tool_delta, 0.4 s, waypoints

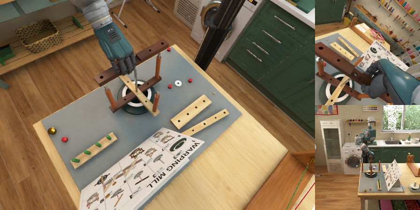R -73 426 345, 3 100 2, 66 -1 -75, 27, tips 15 26 124, 21 68 126, 4 68 125, -12 67 122, -28 65 110. Base. Camera 726, 8 91 41, 100 -9 0

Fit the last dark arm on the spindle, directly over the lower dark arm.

R499500512500500500485t500522493i499486496m500494498r500497500l500500500 B500500500
